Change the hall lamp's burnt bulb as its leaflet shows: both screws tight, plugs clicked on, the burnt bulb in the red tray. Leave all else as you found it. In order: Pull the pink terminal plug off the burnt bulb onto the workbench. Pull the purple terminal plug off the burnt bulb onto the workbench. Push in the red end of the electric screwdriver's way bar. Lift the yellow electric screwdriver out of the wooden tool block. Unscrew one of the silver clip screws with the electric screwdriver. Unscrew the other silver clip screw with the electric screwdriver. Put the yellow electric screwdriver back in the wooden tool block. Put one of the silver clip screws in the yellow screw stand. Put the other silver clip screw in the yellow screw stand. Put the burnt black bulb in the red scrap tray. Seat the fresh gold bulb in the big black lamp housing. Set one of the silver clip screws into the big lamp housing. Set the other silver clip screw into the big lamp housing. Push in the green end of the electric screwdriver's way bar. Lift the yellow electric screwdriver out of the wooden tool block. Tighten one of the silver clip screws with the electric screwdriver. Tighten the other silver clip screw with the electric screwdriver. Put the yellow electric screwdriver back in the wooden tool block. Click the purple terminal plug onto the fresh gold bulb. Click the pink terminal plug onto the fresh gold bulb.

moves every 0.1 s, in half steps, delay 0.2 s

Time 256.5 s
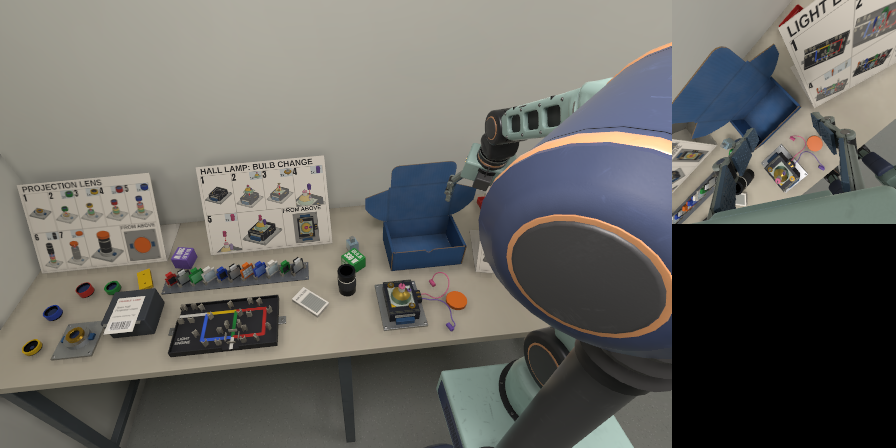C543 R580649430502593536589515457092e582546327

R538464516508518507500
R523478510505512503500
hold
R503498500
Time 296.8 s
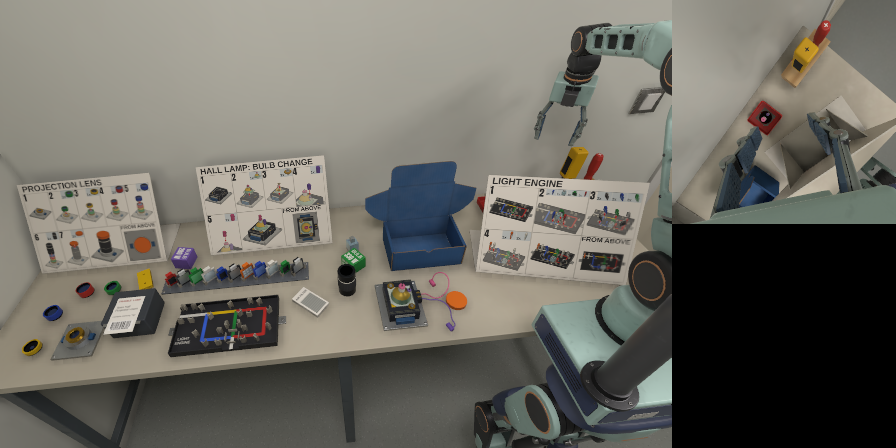C543 R657642492510599512587497450075e647559398

R466486483500462500500
R466486483500462500500
R468488482500464500500
R465488482502462499500
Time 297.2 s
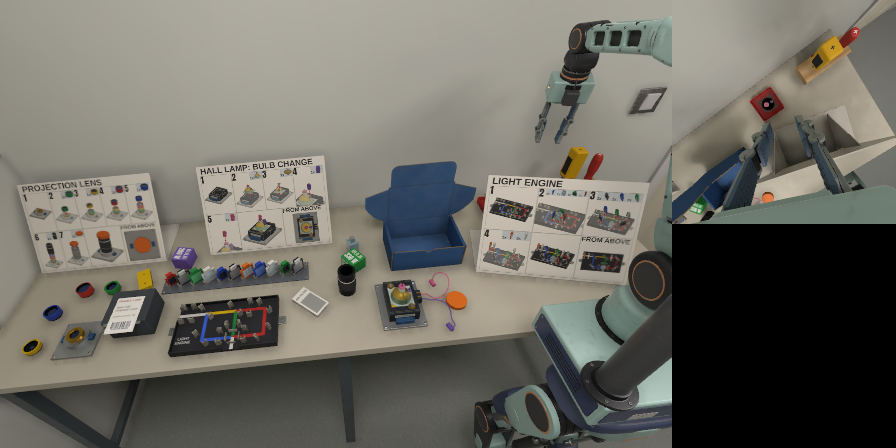C543 R650639488506599514597497478041e647556392

R466488483502462499500
R468490482502462499500
R468490482502462499500
R468490482502462499500
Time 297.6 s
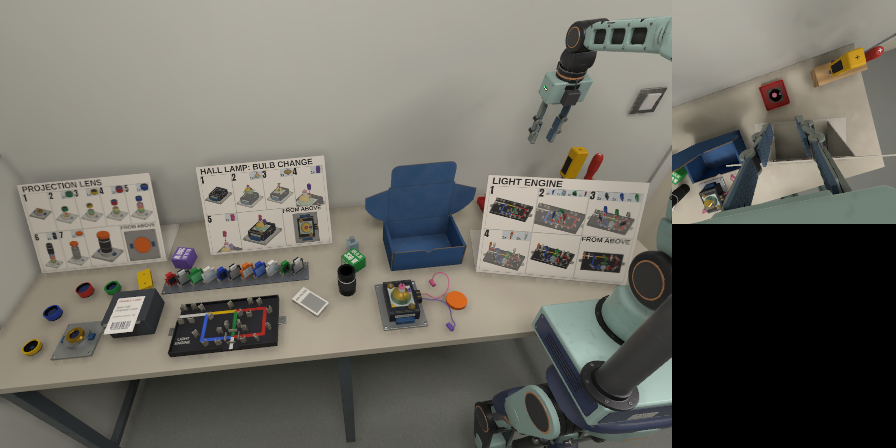C543 R642636484503599516600496506041e647553387

R468490482502462499500
R468494482503462498500
R469494484503464498500
R468494482503464498500
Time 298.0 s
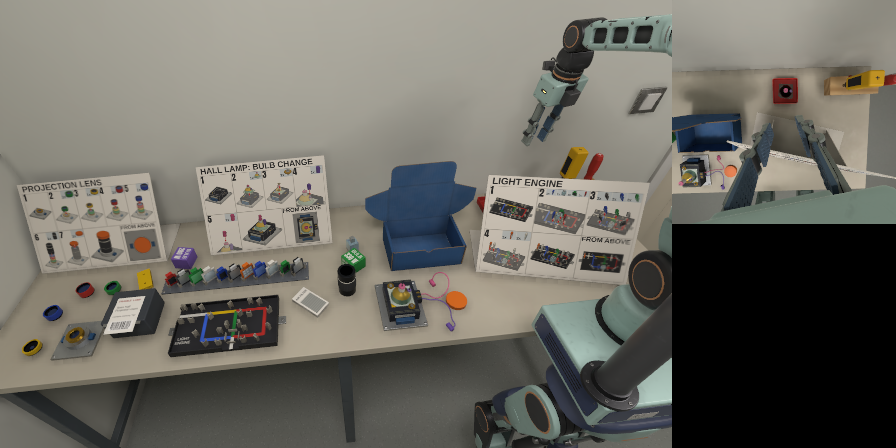C543 R635634480500598518594494535041e646551382

R471494482503464498500
R469494481503462498500
R471494482505462496500
R472496484505464496500
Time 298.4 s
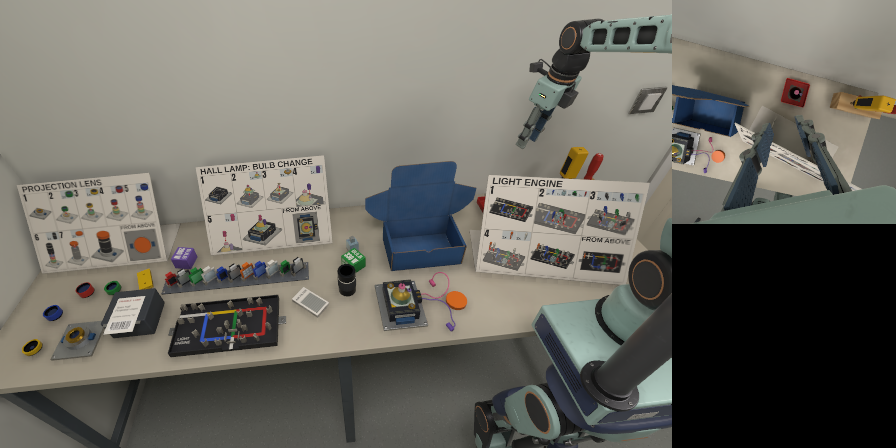C543 R629633476497598520580491559041e646549377

R483498491502478499500
R493500498
hold
hold
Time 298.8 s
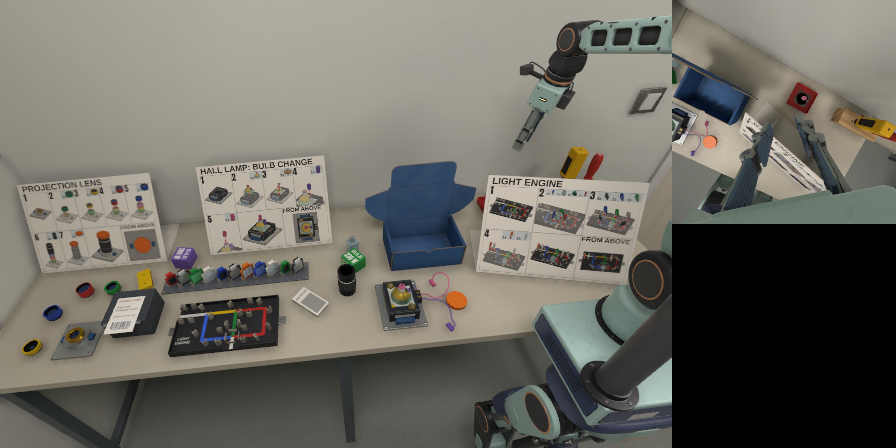C543 R624632473494597522565487575041e645548373

R487500490503484498500
R475498484503468495500
R469498481503464495500
R471500482505462496500
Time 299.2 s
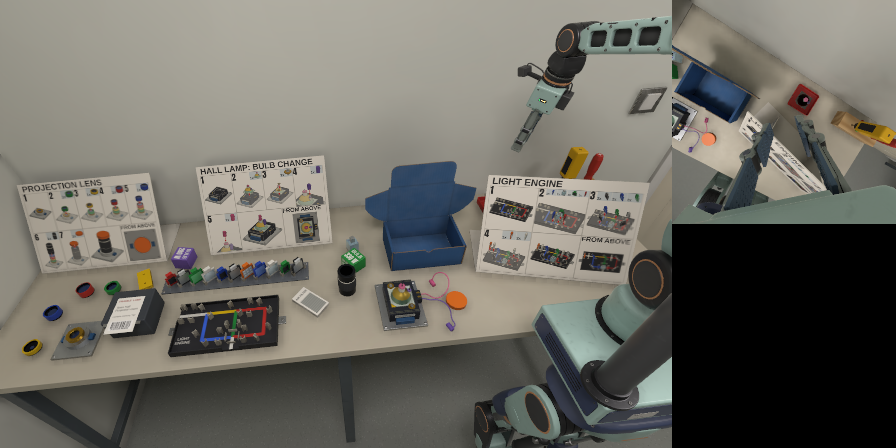C543 R622632472493597522559486579041e645548373

R472500481506462495500
R473502478506462495500
R471502480506464495500
R472504481506464495500
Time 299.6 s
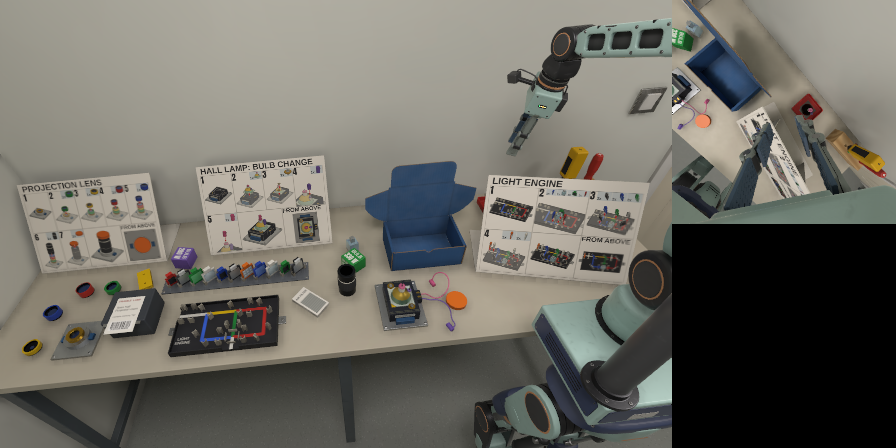C543 R616632467491597524533481592041e645547369

R472504481506464495500
R472504481506462495500
R475506482505464493500
R475508482505464493500
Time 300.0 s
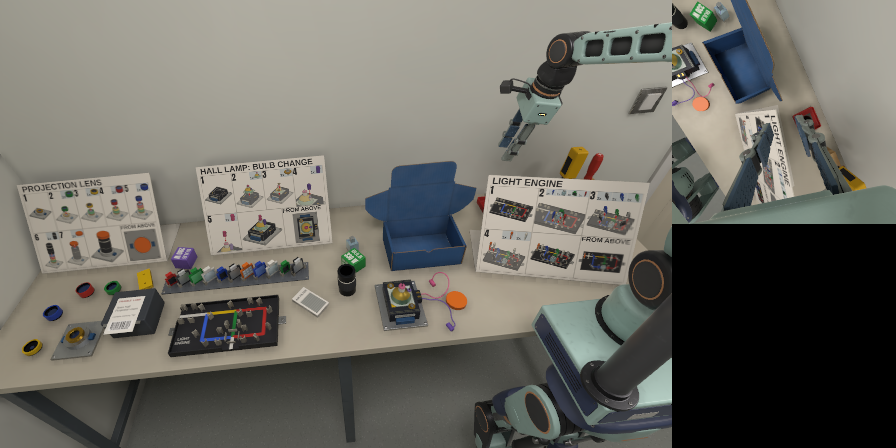C543 R609633463488596526506475597041e644546364

R473508483508464494500
R474508480508464494500
R475508479508464494500
R475510479505464493500
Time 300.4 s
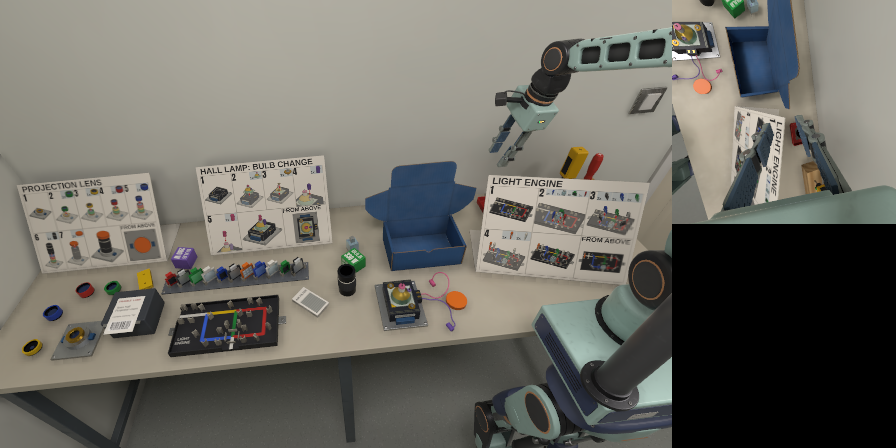C543 R604635459486595527477471593041e643546361

R474512480507462492500
R475514482508464494500
R475514479508464494500
R477516477508464494500
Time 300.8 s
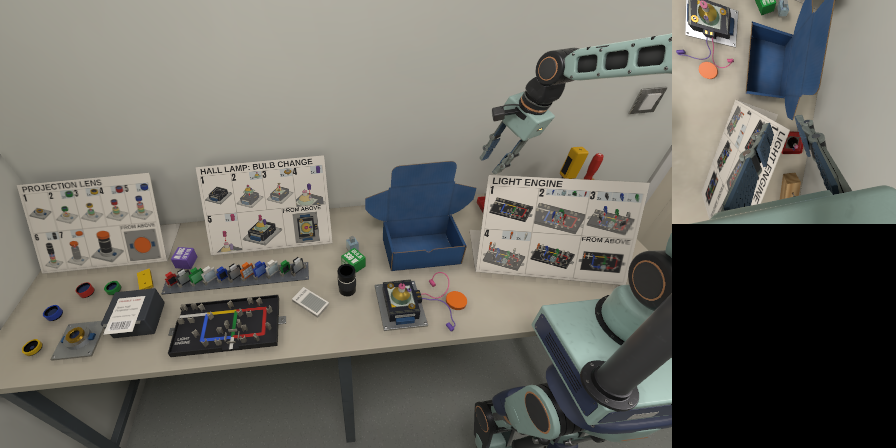C543 R598637454484595527451468581041e643545358

R478516479508464494500
R478516479508464491500
R478518479508464491500
R478520479509464493500
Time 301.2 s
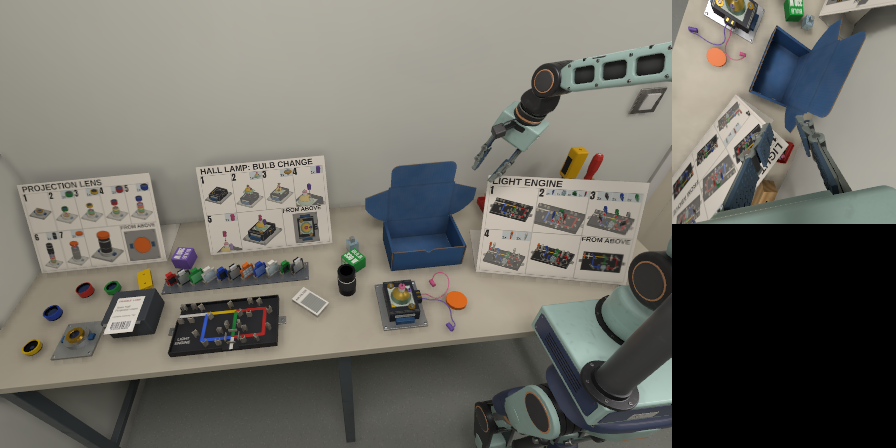C543 R593640450481594528429467562041e642545356

R478522479509464493500
R478522479508464491500
R478522479508464491500
R479524481509464493500
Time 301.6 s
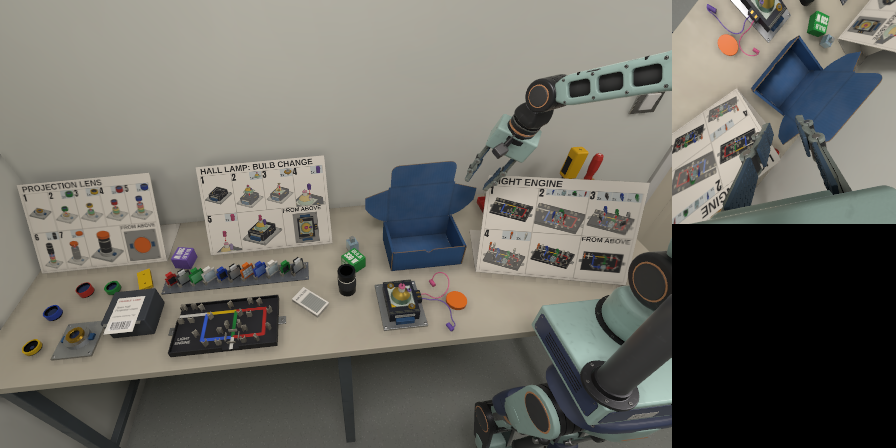C543 R588645445479593529413469538041e642545354

R481526479509464493500
R480528478508464491500
R480530478508464491500
R481530479508466491500
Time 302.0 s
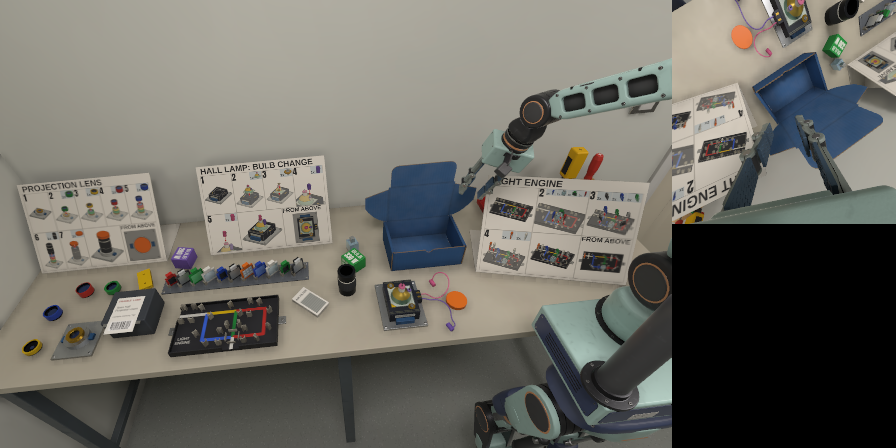C543 R584651440477593530404473510041e642545354

R481532482509466493500
R481538482509464493500
R478542482510464490500
R478544485510466490500
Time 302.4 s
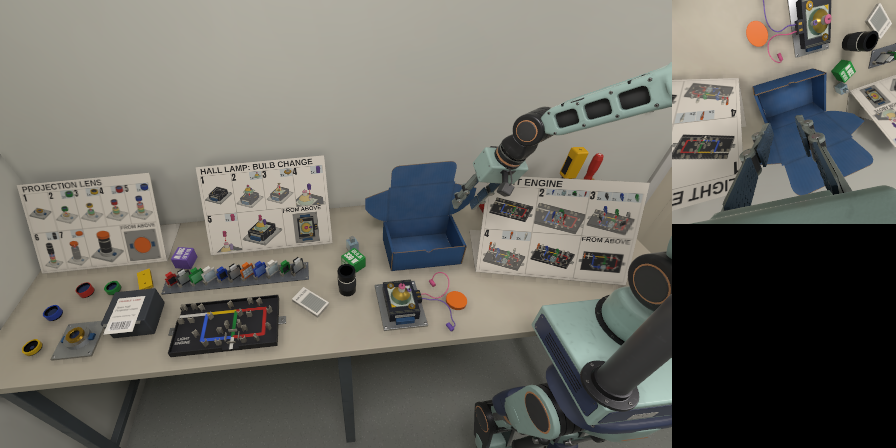C543 R579658436475592530404480482041e641545356

R482540487509468493500
R483536488506472495500
R488524492505482496500
R493516495503490498500
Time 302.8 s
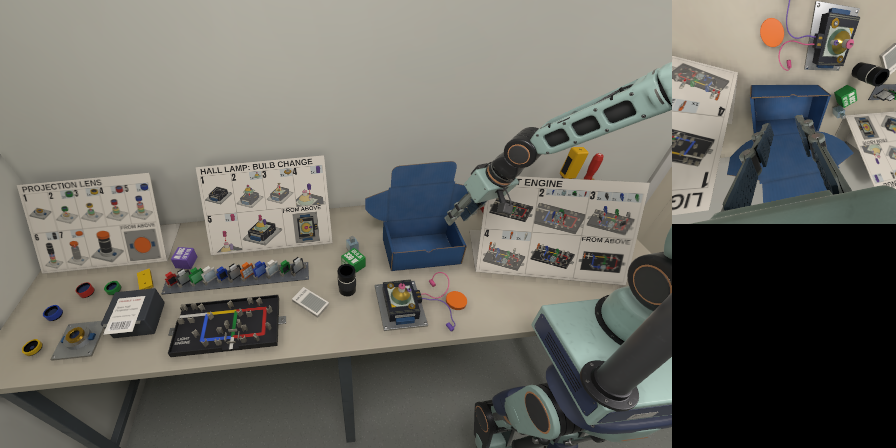C543 R575667433474592530411489457041e639546362

R498508497502494499500
hold
hold
hold
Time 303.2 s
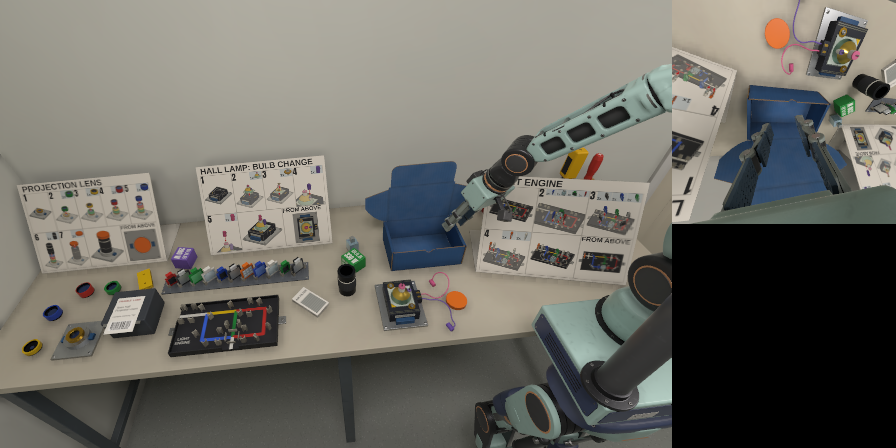C543 R573670432474592530414492450041e638547365

B494500500
B484501500
B472503500
B462504500
B453504500
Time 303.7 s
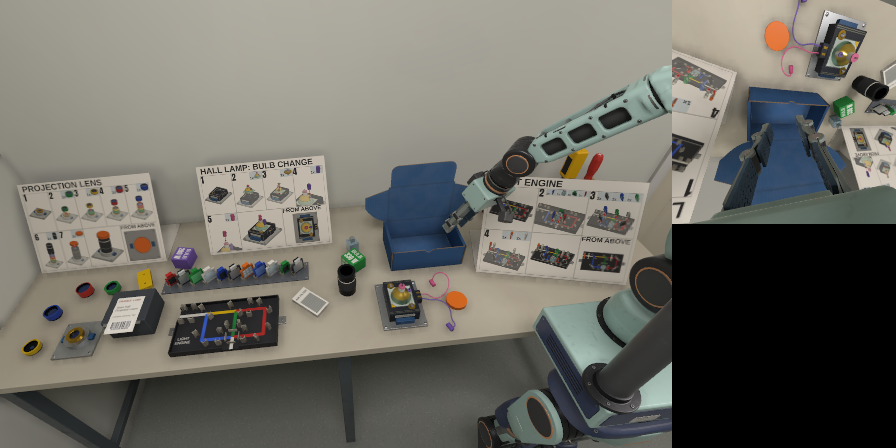C543 R574670429473592529414491450041e638547363

B446504500
B440505500
B436505500
R499500498 B435505499
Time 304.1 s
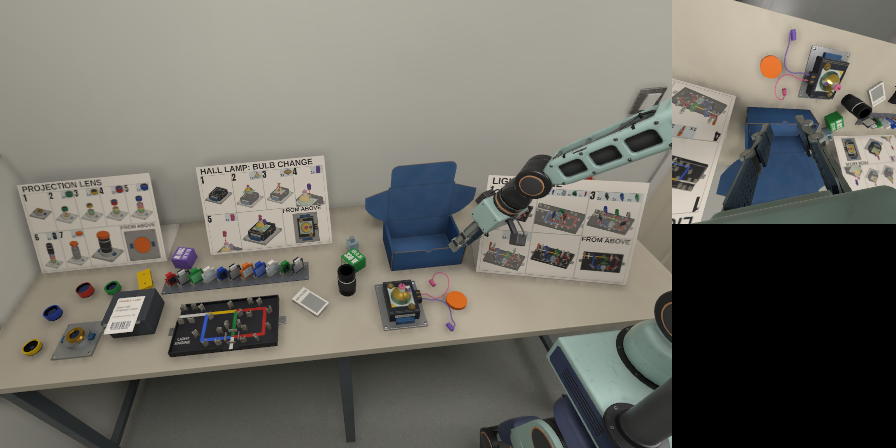C543 R574670409473592530414491450041e639547343

B435505499
B438505500
B443505500
B450504500
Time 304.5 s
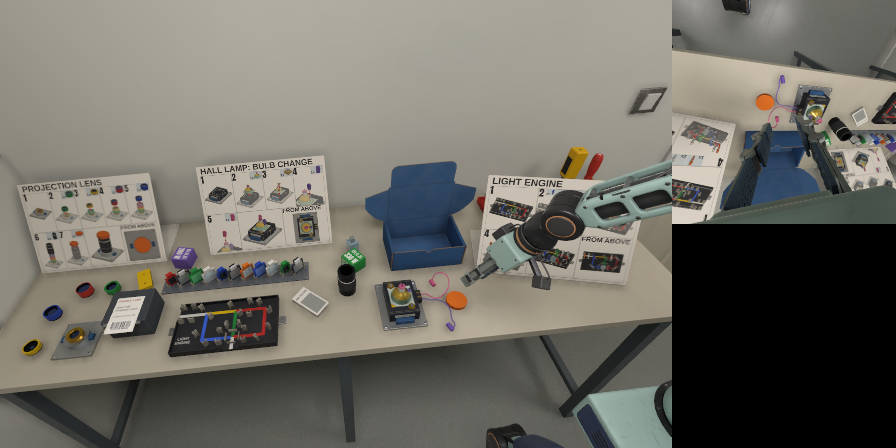C543 R574670380473592530414491450041e639547314

B457504500
B467503500
B477502500
B487501500
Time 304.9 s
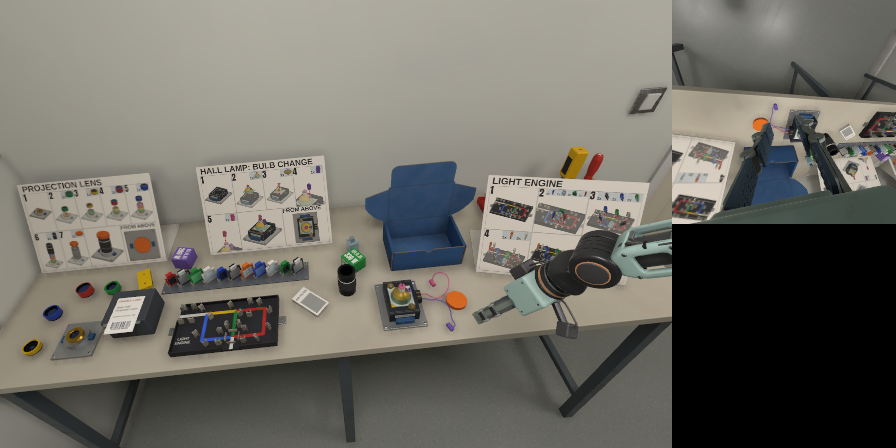C543 R575670357473592530414491450041e639547291

hold
hold
hold
hold
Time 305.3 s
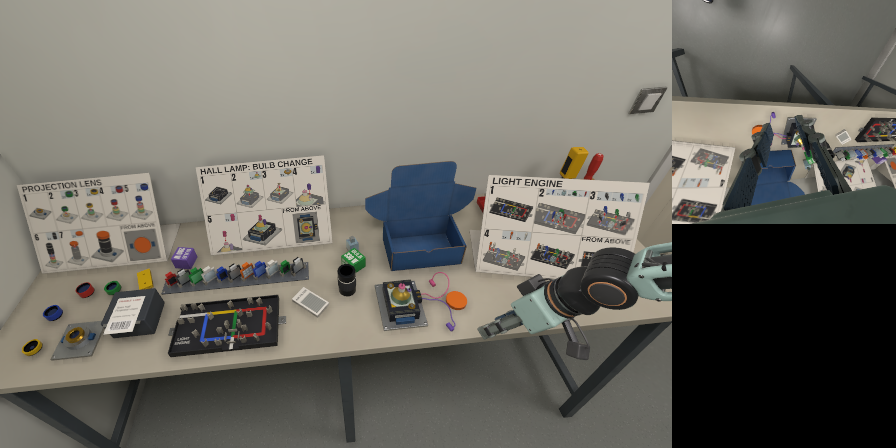C543 R575670350473592530414491450041e639547284

hold
hold
hold
R499510506503502500500
